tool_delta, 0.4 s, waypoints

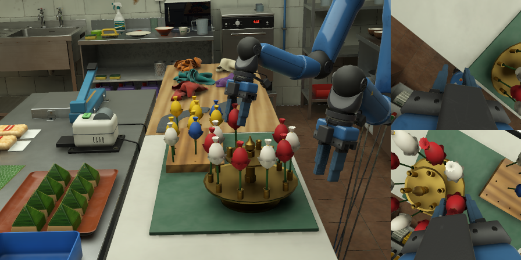R 104 512 1505, -22 94 -24, -63 5 78, 46. L 293 520 1118, -21 97 -12, -48 0 88, 38. Base. Camera 738, -1 34 94, 100 4 0

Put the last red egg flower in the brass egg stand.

R494502518500501500495 L500500500 B500500500
